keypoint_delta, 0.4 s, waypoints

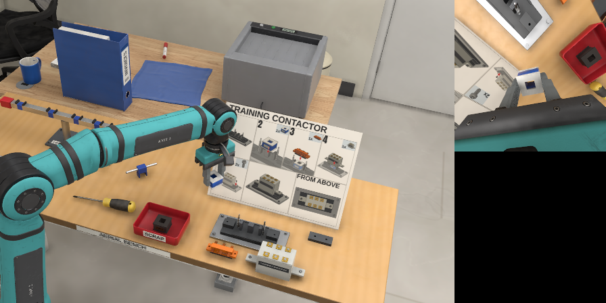R 21 1108 1242, -1 100 1, -78 0 -63, 42. Camera 1230, 4 63 78, 100 -6 0

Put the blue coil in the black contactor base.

R597495404477500505524500492
